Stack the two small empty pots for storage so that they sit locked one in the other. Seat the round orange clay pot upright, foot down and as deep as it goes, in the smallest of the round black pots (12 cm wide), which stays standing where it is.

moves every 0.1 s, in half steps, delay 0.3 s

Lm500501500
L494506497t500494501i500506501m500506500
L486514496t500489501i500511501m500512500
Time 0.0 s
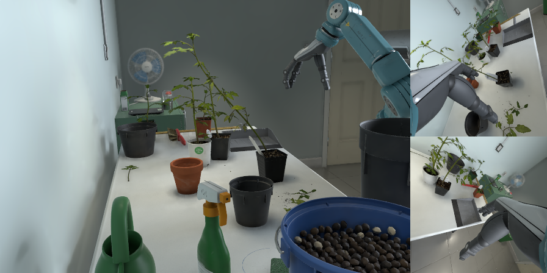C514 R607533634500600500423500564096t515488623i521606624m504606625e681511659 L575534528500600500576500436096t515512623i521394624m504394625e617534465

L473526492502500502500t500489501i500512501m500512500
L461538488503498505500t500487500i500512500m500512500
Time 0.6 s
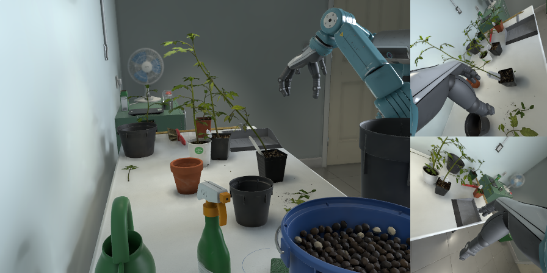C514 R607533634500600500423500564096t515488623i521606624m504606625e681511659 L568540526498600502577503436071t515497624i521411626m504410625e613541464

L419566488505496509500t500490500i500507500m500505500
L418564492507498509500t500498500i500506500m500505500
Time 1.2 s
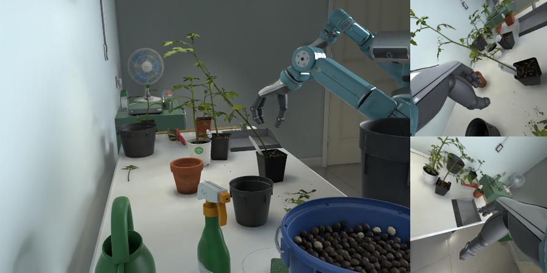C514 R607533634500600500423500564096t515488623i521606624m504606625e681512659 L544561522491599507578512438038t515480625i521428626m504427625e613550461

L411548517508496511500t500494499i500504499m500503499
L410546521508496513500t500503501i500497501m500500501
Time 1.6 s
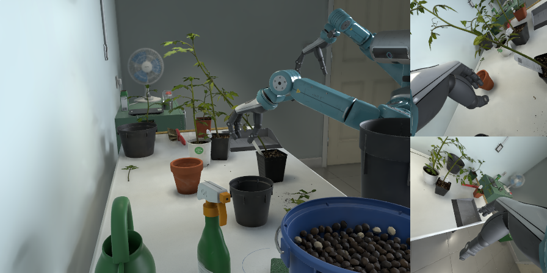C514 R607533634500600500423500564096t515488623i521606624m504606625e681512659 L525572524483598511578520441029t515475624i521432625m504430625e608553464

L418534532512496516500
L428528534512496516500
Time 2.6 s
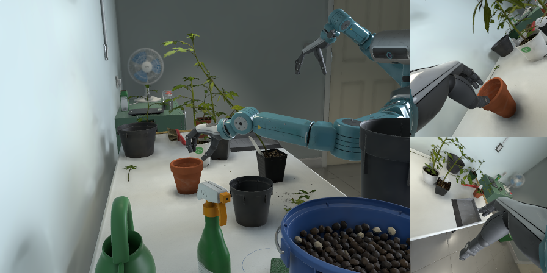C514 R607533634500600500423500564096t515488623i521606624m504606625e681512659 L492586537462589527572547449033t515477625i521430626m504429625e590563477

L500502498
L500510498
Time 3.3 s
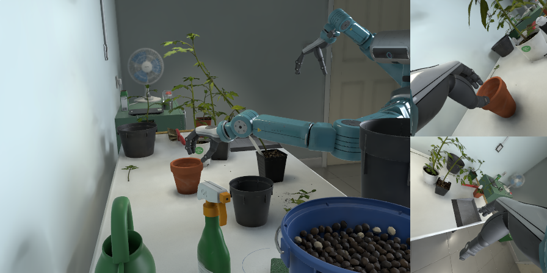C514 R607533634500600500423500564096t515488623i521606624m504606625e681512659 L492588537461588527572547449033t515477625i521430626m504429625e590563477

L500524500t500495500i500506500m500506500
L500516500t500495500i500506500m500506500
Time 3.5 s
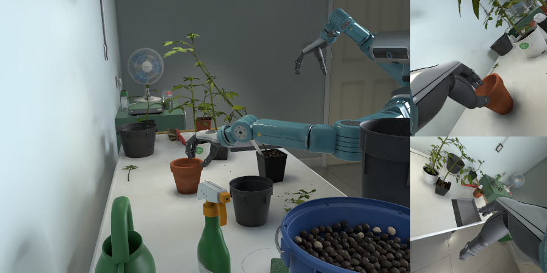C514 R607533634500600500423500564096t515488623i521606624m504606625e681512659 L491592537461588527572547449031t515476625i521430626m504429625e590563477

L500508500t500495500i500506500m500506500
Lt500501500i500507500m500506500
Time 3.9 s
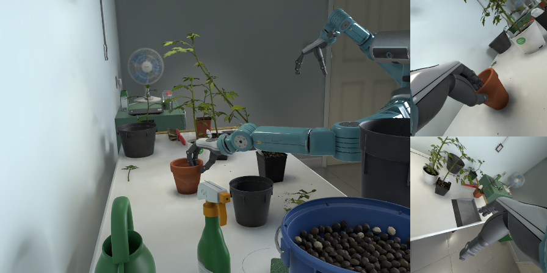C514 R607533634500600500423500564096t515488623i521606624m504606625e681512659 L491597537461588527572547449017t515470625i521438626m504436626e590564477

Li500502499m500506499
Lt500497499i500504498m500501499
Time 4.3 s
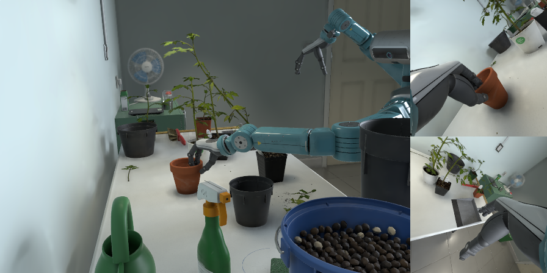C514 R607533634500600500423500564096t515488623i521606624m504606625e681512659 L491598537461588527572547449011t515470625i521445626m504443626e590564477

Lt503471488i498521491m500510495
Lm501510495
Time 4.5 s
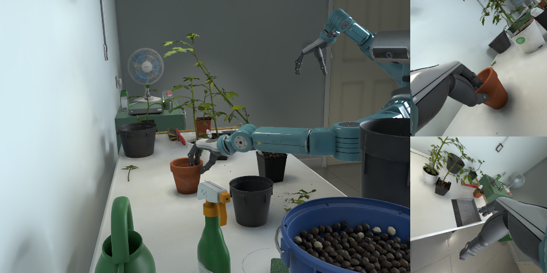C514 R607533634500600500423500564096t515488623i521606624m504606625e681512659 L491598537461588527572547449010t515470625i521446626m504445626e590564477

hold
Li499520490
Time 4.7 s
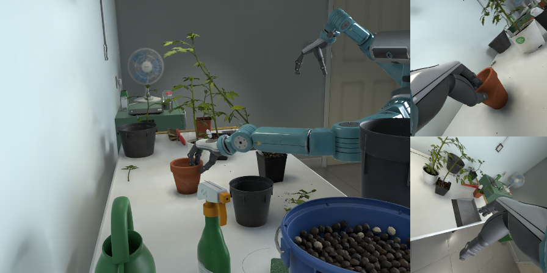C514 R607533634500600500423500564096t515488623i521606624m504606625e681512659 L491598537461588527572547449006t515467624i520447625m504445625e590564477

hold
L502496500
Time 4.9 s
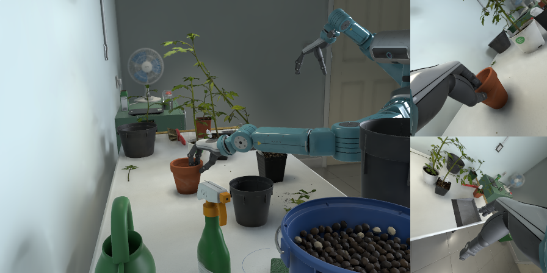C514 R607533634500600500423500564096t515488623i521606624m504606625e681512659 L491598537462588527572547449005t515466624i520448625m504445625e590564477

hold
hold
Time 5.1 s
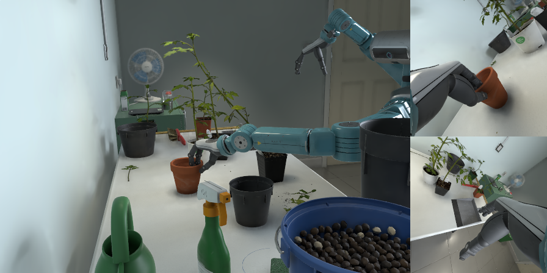C514 R607533634500600500423500564096t515488623i521606624m504606625e681512659 L491598537462588527572547449005t515467624i521448625m505446625e590564477

L500498500
hold
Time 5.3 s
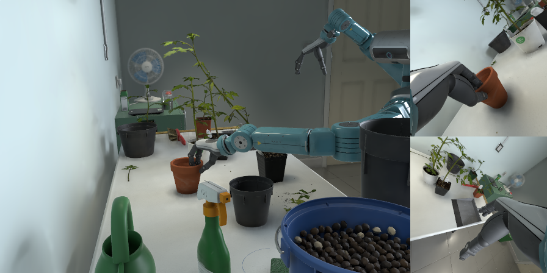C514 R607533634500600500423500564096t515488623i521606624m504606625e681512659 L491598537462588527572547449005t515467624i521448625m505446625e590564477

L500494500
L502488500
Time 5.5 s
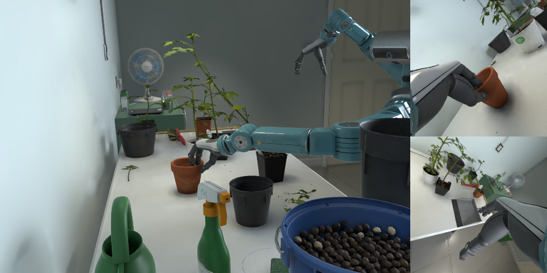C514 R607533634500600500423500564096t515488623i521606624m504606625e681512659 L492598537462588527572547449005t515467624i521448625m505446625e590564477

L502478498
L505468495502498502500
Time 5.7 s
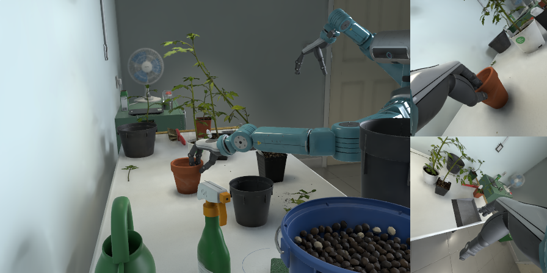C514 R607533634500600500423500564096t515488623i521606624m504606625e681512659 L491598537462588527572547449005t515467624i521448625m505446625e590564477

L505464493502496502500
L507464491
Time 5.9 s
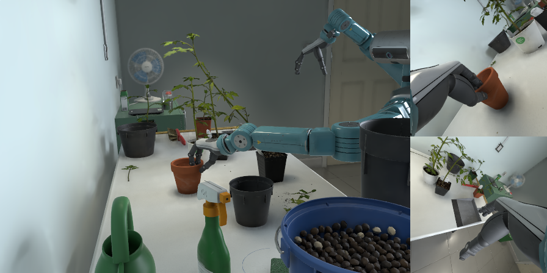C514 R607533634500600500423500564096t515488623i521606624m504606625e681512659 L492597537462589527573546449005t515467624i521448625m505445625e590564477

L507474495502498502500
hold
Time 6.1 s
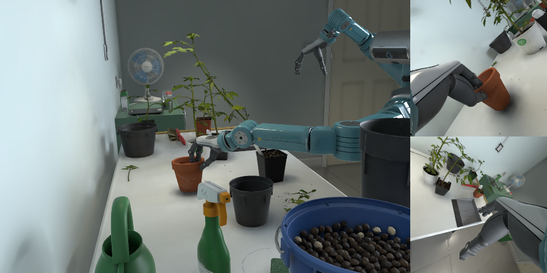C514 R607533634500600500423500564096t515488623i521606624m504606625e681512659 L492594536462589526573546450005t514467624i521449625m505445625e590563477

hold
L500496498
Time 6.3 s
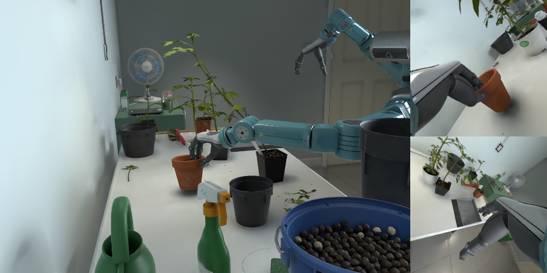C514 R607533634500600500423500564096t515488623i521606624m504606625e681512659 L493591535461588526573547451005t514467624i521448625m505445625e591562476

Lt507473489
hold
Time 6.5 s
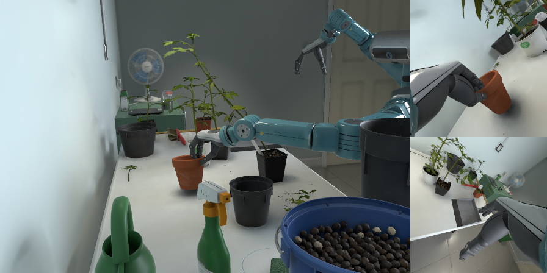C514 R607533634500600500423500564096t515488623i521606624m504606625e681512659 L493591535461588526573547451005t513466623i521448625m505445625e591562476

L502500500502502502500
L500506500502504502500
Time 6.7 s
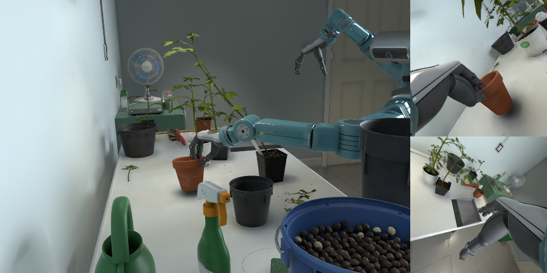C514 R607533634500600500423500564096t515488623i521606624m504606625e681512659 L493591535461588526573547451005t512466623i521448625m505444626e592562476

L503512496
L505514493t508473489m500511493
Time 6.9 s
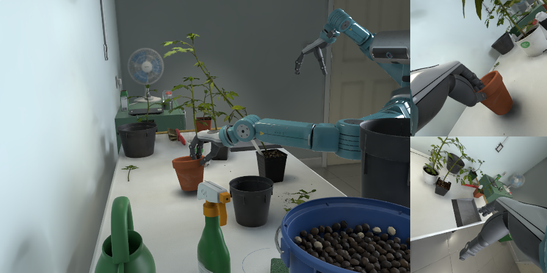C514 R607533634500600500423500564096t515488623i521606624m504606625e681512659 L493591535461588526573547451005t513466623i521448625m505444626e592562476

L510514489
L512514486
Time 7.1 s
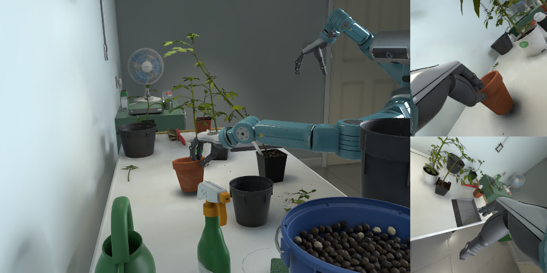C514 R607533634500600500423500564096t515488623i521606624m504606625e681512659 L493592535461588527572547450005t513466623i521448625m505444626e591562476

L512516488500500500500t504486496i499510496m499506498
Lt499500500i500499500m500499501
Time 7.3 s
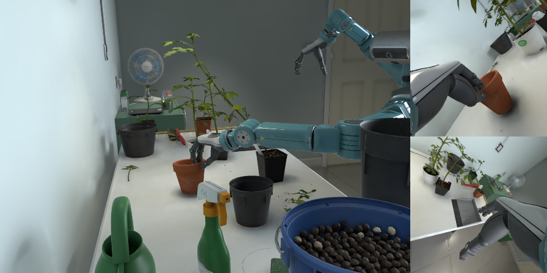C514 R607533634500600500423500564096t515488623i521606624m504606625e681512659 L493594534461588527572547450005t513466623i521448625m505445625e592562475

L502502498t499501500m500498501
Lt499501500i500499500m501498500
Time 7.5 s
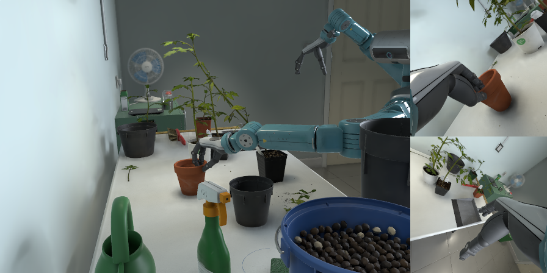C514 R607533634500600500423500564096t515488623i521606624m504606625e681512659 L494596533461588527572548450004t514466624i521449625m505445625e593561474

Lt500502500i500499500m500498500
Lt500503499i500498499m500497499
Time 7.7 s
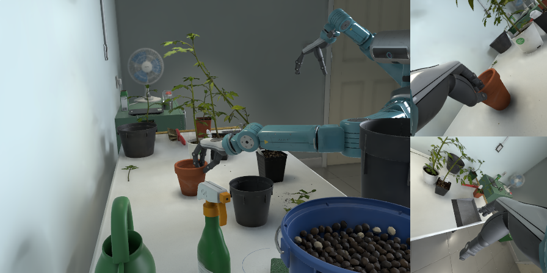C514 R607533634500600500423500564096t515488623i521606624m504606625e681512659 L495596532461588527572548450007t514468624i521447626m505444626e594561473

Lt500504499i500496499m500496499
Lt500501500m500497500
Lt500499500i500498500
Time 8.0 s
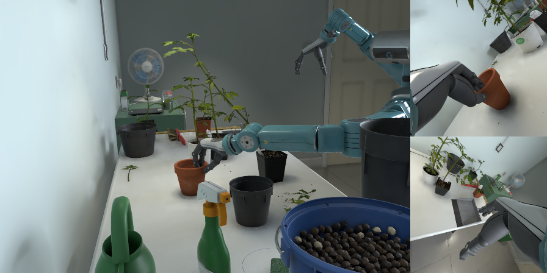C514 R607533634500600500423500564096t515488623i521606624m504606625e681512659 L495596532461588527572548450009t514468624i522445626m506442626e594561473

Lt501498501i500495500m499498500
L500502500m499499500
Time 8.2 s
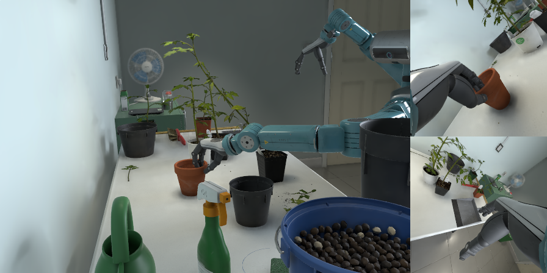C514 R607533634500600500423500564096t515488623i521606624m504606625e681512659 L495596532461588527572548450013t513470623i521444625m505440625e594561473

L502508502t501499501
L501512504
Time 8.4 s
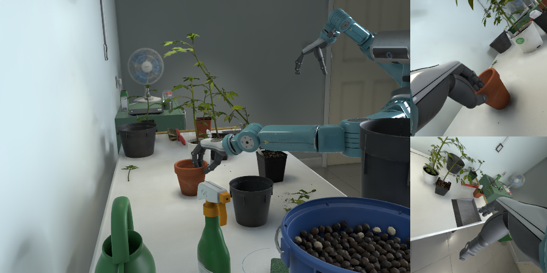C514 R607533634500600500423500564096t515488623i521606624m504606625e681512659 L495596532461588527572548450015t513470623i522442625m505439626e594561473

L501512504
L501510504
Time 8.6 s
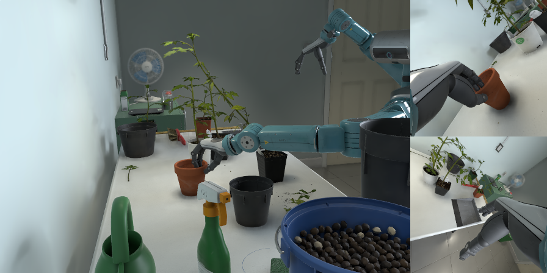C514 R607533634500600500423500564096t515488623i521606624m504606625e681512659 L495597532461588527572548450016t514469624i522438625m505438625e594561473

hold
hold
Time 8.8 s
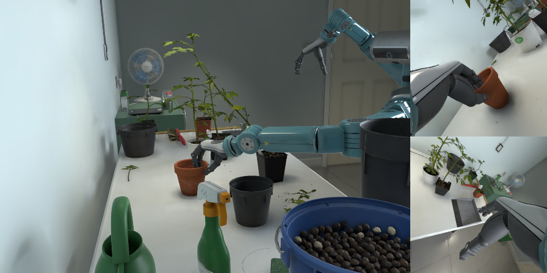C514 R607533634500600500423500564096t515488623i521606624m504606625e681512659 L495598533461588527572548450017t514469624i522437625m504438626e594561473

hold
Lt501495500i500503501m500506500
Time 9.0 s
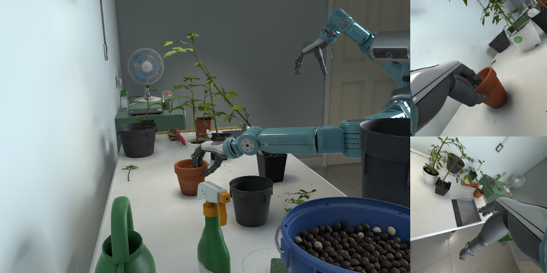C514 R607533634500600500423500564096t515488623i521606624m504606625e681512659 L495599533461588527572547450016t514469624i522437625m504438626e594561474

hold
Lt501497500i500505500m500506500
L500500500t500500499i500507500m500506500
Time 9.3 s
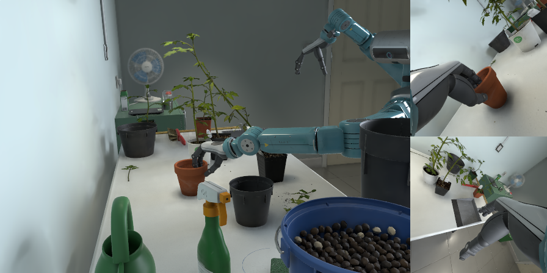C514 R607533634500600500423500564096t515488623i521606624m504606625e681512659 L495599533461588527572547450016t514469624i522437625m504438626e594561474

Li500506500m500506500
Li500506500m500501499
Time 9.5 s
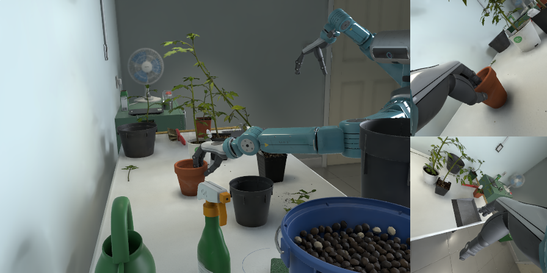C514 R607533634500600500423500564096t515488623i521606624m504606625e681512659 L495599533461588527572547450011t515467625i522440626m504443626e594561474

Lt501493499i499504498m500503498
Lt502481495i499511495m500506496
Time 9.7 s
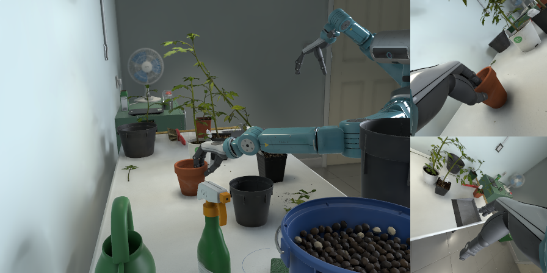C514 R607533634500600500423500564096t515488623i521606624m504606625e681512659 L495599533461588527572548450008t515468625i522444626m504445626e594561474

Lt503472489i498517491m500510495
Lt503478492i499513494m500509496
Lt503481493i499512495
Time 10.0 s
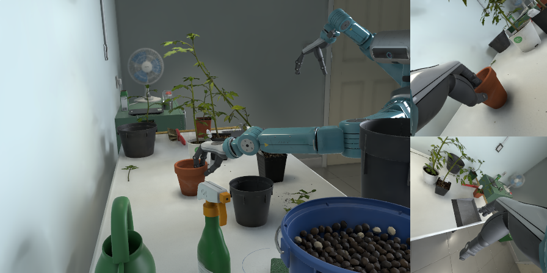C514 R607533634500600500423500564096t515488623i521606624m504606625e681512659 L495599533461588527572548450007t515468624i522446626m504445626e594561474

L500498500500500500500t503478492i500514494m501510495
Lt504475490i499516493m501511494
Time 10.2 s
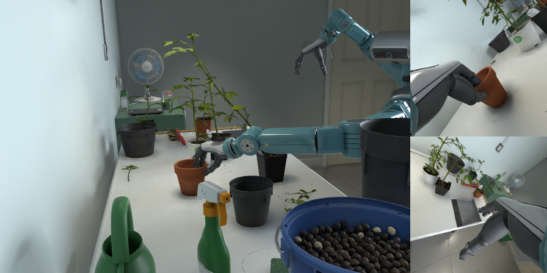C514 R607533634500600500423500564096t515488623i521606624m504606625e681512659 L495599533461588527572547450004t515465624i521446625m504445626e594561474

Lt504473488i499518492m501512494
Lt503479492i498513494m501510495
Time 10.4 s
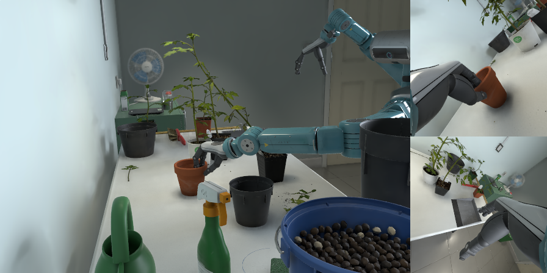C514 R607533634500600500423500564096t515488623i521606624m504606625e681512659 L495599533461588527572547450004t514465624i521446625m504445626e594561474

Lt502481493i498512495
Lt503479492i500514494
